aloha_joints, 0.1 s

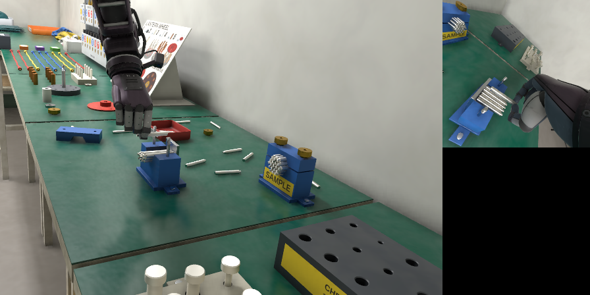R joints 126 -6 -128 106 107 -81 163, 421 6 85, 4 1 -100, 37 -93 1, 0, tips 14 30 90, 16 44 92, 6 38 53, -9 36 47, -18 35 43. Torso joints 553. Base. Camera 482 -668 312, 13 94 -32, 99 -9 11
[2.199, -0.099, -2.228, 1.857, 1.861, -1.417, 2.838, 0.00, 0.014, 0.030, 0.090, 0.016, 0.044, 0.092, 0.006, 0.038, 0.053, -0.009, 0.036, 0.047, -0.018, 0.035, 0.043, 0.553, 0.000, 0.000, 0.000]

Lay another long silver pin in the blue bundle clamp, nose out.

[2.190, -0.103, -2.232, 1.848, 1.852, -1.413, 2.835, 0.00, 0.017, 0.048, 0.078, 0.020, 0.026, 0.077, 0.006, 0.038, 0.052, -0.009, 0.036, 0.047, -0.017, 0.034, 0.043, 0.552, 0.000, 0.000, 0.000]
